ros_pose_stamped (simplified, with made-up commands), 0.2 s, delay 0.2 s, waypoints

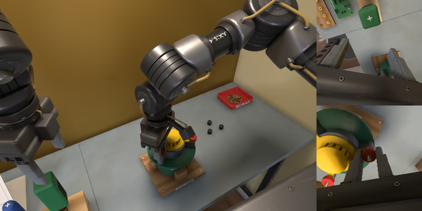R 401 99 958, 0 0 -100, -65 76 0, 24. L 385 345 1094, 0 0 -100, 90 -43 0, 74. Camera 70 231 1432, 71 -29 -65, -41 -91 -4
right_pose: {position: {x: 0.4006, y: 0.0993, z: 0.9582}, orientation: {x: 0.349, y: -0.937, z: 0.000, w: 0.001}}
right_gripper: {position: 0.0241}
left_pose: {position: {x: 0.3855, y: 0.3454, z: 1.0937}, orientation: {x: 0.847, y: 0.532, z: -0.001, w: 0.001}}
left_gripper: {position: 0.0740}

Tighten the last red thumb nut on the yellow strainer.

right_pose: {position: {x: 0.4009, y: 0.0994, z: 0.9585}, orientation: {x: 0.495, y: -0.869, z: 0.000, w: 0.001}}
right_gripper: {position: 0.0342}
left_pose: {position: {x: 0.3852, y: 0.3453, z: 1.0939}, orientation: {x: 0.847, y: 0.532, z: 0.000, w: 0.001}}
